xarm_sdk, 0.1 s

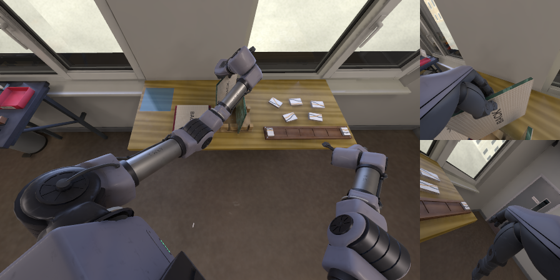R 805 -289 150, 24 -27 -93, 88 -34 32, 96, tips 15 -12 123, 26 105 124, 5 106 125, -16 106 122, -40 102 103. L 710 392 284, 39 2 -92, 8 -100 1, 4, tips 15 -35 124, 21 -55 125, 5 -54 125, -12 -43 55, -28 -40 51. Base. Camera 204 41 797, 31 29 -91, 68 -73 0
right.set_servo_cartesian([805.3, -288.6, 149.8, 161.1, 9.0, 65.9])
right.set_gripper_position(850)
right.move_thumb(15.0, -12.1, 123.1)
right.move_index(25.9, 105.4, 124.4)
right.move_middle(5.0, 106.3, 125.3)
right.move_ring(-16.1, 106.2, 121.7)
right.move_little(-39.7, 102.0, 103.2)
left.set_servo_cartesian([709.7, 392.1, 284.1, 179.5, -22.9, 5.0])
left.set_gripper_position(33)
left.move_thumb(15.1, -35.4, 124.1)
left.move_index(21.1, -54.5, 125.0)
left.move_middle(5.0, -53.7, 125.3)
left.move_ring(-11.8, -43.2, 55.3)
left.move_little(-27.8, -40.2, 51.0)
base.move(0.0, 0.0, 0.0)

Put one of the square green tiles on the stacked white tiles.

right.set_servo_cartesian([806.1, -287.9, 150.4, 161.0, 8.9, 65.9])
left.set_servo_cartesian([682.1, 411.9, 296.1, 179.8, -23.3, -3.2])
left.set_gripper_position(0)
left.move_thumb(20.8, -71.7, 104.9)
left.move_index(20.1, -37.3, 116.9)
left.move_middle(5.0, -33.1, 111.7)
left.move_ring(-11.7, -43.2, 55.2)
left.move_little(-27.6, -40.4, 51.0)
base.move(0.0, -0.1, 0.0)
